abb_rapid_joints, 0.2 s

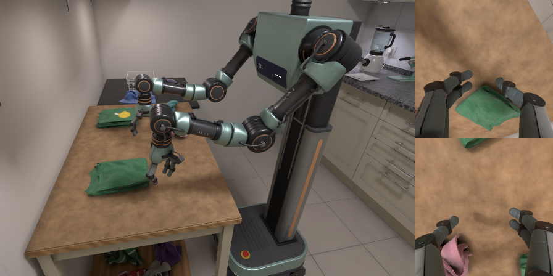R joints 33 -3 71 -2 -102 21, 590 -209 72, 2 1 -100, 94 -33 1, 90, tips 0 -54 145, 12 52 146, -12 54 146. L joints 28 -9 81 0 -107 -136, 562 145 92, 3 -14 -99, 76 64 -7, 41, tips 0 30 146, 12 -28 147, -12 -28 147. Torso joints 748. Base. Camera 618 814 632, -26 -83 -50, -96 27 5
T_ROB_R: MoveAbsJ [32.8,-3.3,70.6,-2.2,-102.2,20.8], vmax, fine, tool0;
T_ROB_R: g_MoveTo 89.9;
T_ROB_R: Set_thumb [0.0,-53.9,145.4];
T_ROB_R: Set_index [11.5,52.3,146.2];
T_ROB_R: Set_middle [-11.5,53.9,146.0];
T_ROB_L: MoveAbsJ [27.6,-8.8,81.4,0.0,-106.7,-135.8], vmax, fine, tool0;
T_ROB_L: g_MoveTo 40.9;
T_ROB_L: Set_thumb [0.0,29.7,145.6];
T_ROB_L: Set_index [11.5,-28.2,146.8];
T_ROB_L: Set_middle [-11.5,-28.4,146.9];
Set_torso [747.6];
Set_base [0.0,0.0,0.0];

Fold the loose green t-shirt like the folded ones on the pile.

T_ROB_R: MoveAbsJ [32.8,-4.0,71.0,-2.0,-102.2,19.1], vmax, fine, tool0;
T_ROB_R: g_MoveTo 75.4;
T_ROB_R: Set_thumb [0.0,-50.1,145.4];
T_ROB_R: Set_index [11.5,39.3,146.2];
T_ROB_R: Set_middle [-11.5,40.9,146.1];
T_ROB_L: MoveAbsJ [28.0,-8.9,80.9,0.2,-106.2,-127.1], vmax, fine, tool0;
T_ROB_L: g_MoveTo 42.2;
T_ROB_L: Set_thumb [0.0,30.0,145.6];
T_ROB_L: Set_index [11.5,-28.9,146.7];
T_ROB_L: Set_middle [-11.5,-28.9,146.8];
Set_base [0.0,0.1,0.0];
